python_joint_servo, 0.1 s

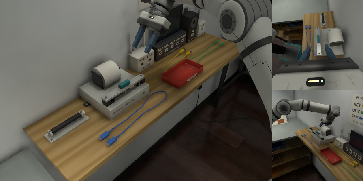R joints 7 49 53 38 98 64, 703 56 1092, -21 63 -74, 95 30 -2, 51. Torso joints 491. Camera 26 439 1529, 68 -36 -64, -48 -88 -1
arm.servo_j([0.124, 0.850, 0.928, 0.655, 1.702, 1.122])
arm.gripper.move(0.051)
torso.move(0.491)

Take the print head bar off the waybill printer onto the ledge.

arm.servo_j([0.106, 0.838, 0.985, 0.657, 1.656, 1.108])
arm.gripper.move(0.036)
